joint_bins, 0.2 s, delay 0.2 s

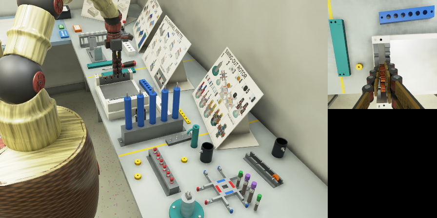R joints -58 50 24 58 -1 48 -123, 428 627 111, 1 0 -100, 2 -100 0, 11. Torso joints 340. Base. Camera 124 -766 886, 31 75 -59, 93 -36 3

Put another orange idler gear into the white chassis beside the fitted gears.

128 128 128 128 128 128 128 51 128 128 128 128
